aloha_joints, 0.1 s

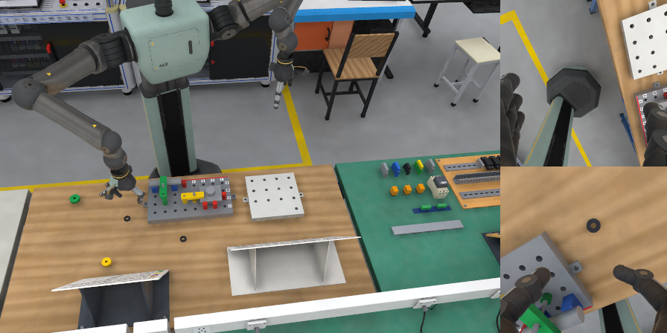R joints 107 60 -126 111 -67 0 -86, 460 -351 121, 0 0 -100, -71 -71 0, 66, tips 0 -45 143, 23 101 130, 0 38 141, -23 103 129. L joints 152 59 -135 127 -83 29 -76, 405 329 353, 0 0 -100, 72 -69 0, 126, tips 0 76 145, 23 -74 147, 0 -74 147, -23 -74 147. Torso joints 789. Base. Camera 1429 -395 1379, -55 33 -77, 47 88 4
[2.655, 1.023, -2.351, 2.214, -1.444, 0.513, -1.320, 1.00, 0.000, 0.076, 0.145, 0.023, -0.074, 0.147, 0.000, -0.074, 0.147, -0.023, -0.074, 0.147, 1.867, 1.050, -2.207, 1.944, -1.161, 0.003, -1.508, 0.52, 0.000, -0.045, 0.143, 0.023, 0.101, 0.130, 0.000, 0.038, 0.141, -0.023, 0.103, 0.129, 0.789, 0.000, 0.000, 0.000]

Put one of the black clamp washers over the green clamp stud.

[2.659, 1.021, -2.349, 2.211, -1.447, 0.518, -1.322, 1.00, 0.000, 0.076, 0.145, 0.023, -0.074, 0.147, 0.000, -0.074, 0.147, -0.023, -0.074, 0.147, 1.855, 1.086, -2.193, 1.909, -1.175, 0.004, -1.573, 0.40, 0.000, -0.038, 0.135, 0.023, 0.103, 0.129, 0.000, 0.028, 0.131, -0.023, 0.102, 0.129, 0.787, 0.000, 0.000, 0.000]
